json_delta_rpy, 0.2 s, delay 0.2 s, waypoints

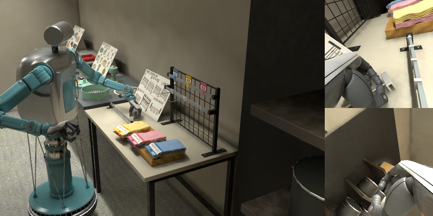R 378 -565 263, 81 -14 -57, 56 -10 82, 6, tips 18 32 107, 18 62 108, 6 43 74. L 485 259 3, -15 -33 -93, -92 40 0, 0, tips 18 -37 106, 19 -51 108, 6 -44 68. Base. Camera 940 -2000 1005, -10 92 -37, 99 11 0

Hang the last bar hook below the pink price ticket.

{"right": {"position": {"x": -0.1, "y": -0.4, "z": 0.1}, "rotation": {"roll": 0.4, "pitch": 0.1, "yaw": -0.3}, "grip": 0.07, "thumb": {"thumb_x": 0.0, "thumb_y": -0.8, "thumb_z": 0.4}, "index": {"index_x": -0.1, "index_y": 0.6, "index_z": 0.8}, "middle": {"middle_x": 0.2, "middle_y": 0.0, "middle_z": 0.4}}, "left": {"position": {"x": -0.9, "y": 0.0, "z": 25.5}, "thumb": {"thumb_x": 0.8, "thumb_y": -2.8, "thumb_z": -1.2}, "index": {"index_x": 0.9, "index_y": 3.4, "index_z": -1.8}, "middle": {"middle_x": 0.0, "middle_y": 0.0, "middle_z": -1.0}}, "base": {"forward": 0.2, "left": -0.3, "turn_left": 0.0}}
